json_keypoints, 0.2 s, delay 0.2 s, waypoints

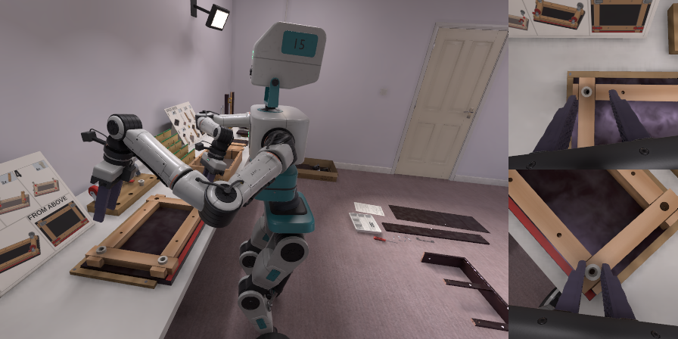R 328 118 80, 32 19 -93, 50 -86 0, 25. L 547 380 170, 34 -1 -94, -2 -100 0, 51. Base. Camera 173 984 569, -5 -92 -39, -100 3 6
{"right": {"points": [289.7, 96.2, 191.3, 316.3, 137.7, 79.6, 338.8, 99.2, 79.6]}, "left": {"points": [505.8, 381.3, 282.7, 546.1, 344.8, 170.0, 547.7, 415.8, 169.9]}, "base": [0.0, 0.0, 0.000]}

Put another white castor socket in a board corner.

{"right": {"points": [289.8, 97.0, 180.7, 322.3, 126.9, 68.7, 332.4, 109.5, 68.8]}, "left": {"points": [504.3, 381.8, 282.3, 545.5, 344.7, 170.1, 546.9, 415.7, 169.6]}}
